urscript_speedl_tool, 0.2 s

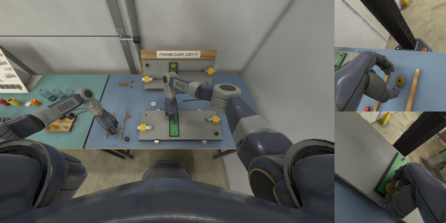R 40 651 346, 0 100 -1, 10 0 -100, 9, tips 17 30 106, 18 63 107, 6 44 73, -10 41 66, -21 39 59. L -333 647 247, 0 100 0, -70 0 71, 37, tips 15 -21 124, 24 -73 125, 7 -73 125, -10 -40 66, -21 -39 60. Base. Head 0 60. Camera 692, 0 87 50, 100 0 0

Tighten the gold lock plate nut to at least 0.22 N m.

speedl(in_tool([0.000, -0.004, -0.001, -0.01, 0.00, 0.95]), a=5) # right
rq_move(255) # right
set_thumb([0.009, 0.055, -0.040]) # right
set_index([0.013, -0.044, -0.040]) # right
set_middle([0.000, 0.000, 0.000]) # right
set_ring([0.000, 0.000, 0.000]) # right
set_little([0.005, 0.000, -0.007]) # right
speedl(in_tool([0.000, 0.000, 0.000, 0.00, 0.00, 0.00]), a=5) # left
rq_move(157) # left
set_thumb([0.000, 0.000, 0.000]) # left
set_index([0.000, 0.000, 0.000]) # left
set_middle([0.000, 0.000, 0.000]) # left
set_ring([0.000, 0.000, 0.000]) # left
set_little([0.000, 0.000, 0.000]) # left
set_base([0.000, 0.000, 0.00])
set_head([0.00, 0.00])
